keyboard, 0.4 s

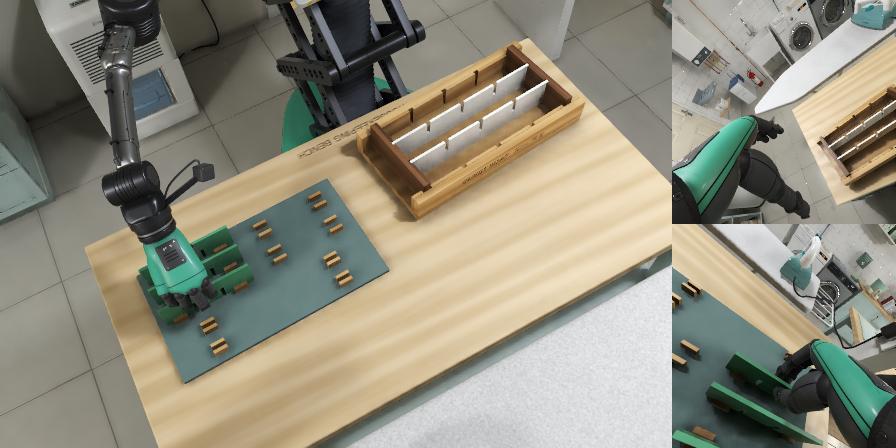R -303 984 461, 1 100 0, 48 0 -88, 2, tips 15 37 124, 24 54 125, 7 54 125, -10 40 66, -22 40 59. L 273 653 954, 0 100 0, -50 0 87, 96, tips 15 12 123, 21 -106 124, 4 -106 125, -13 -107 122, -28 -104 102. Camera 1038, -8 86 50, 100 9 0

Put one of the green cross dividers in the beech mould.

R> r34 x2 thumb 1 6 -3 index 0 -3 -1 middle -1 -3 -2 ring 0 0 -4 little 1 0 -3
